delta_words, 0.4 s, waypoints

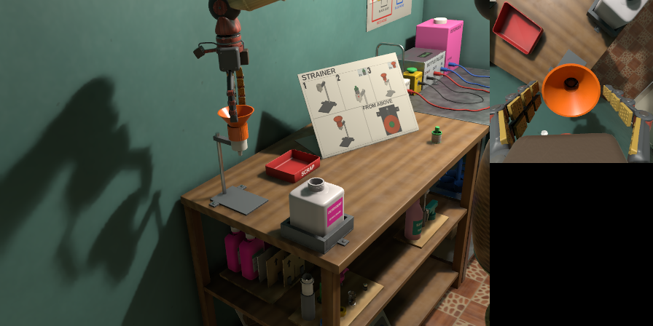R -64 465 1256, 0 100 0, -7 0 -100, 111. Base. Camera 761, -4 45 89, 100 9 0

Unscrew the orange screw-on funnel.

R right 0 tipaway 0 close 21 B500500500
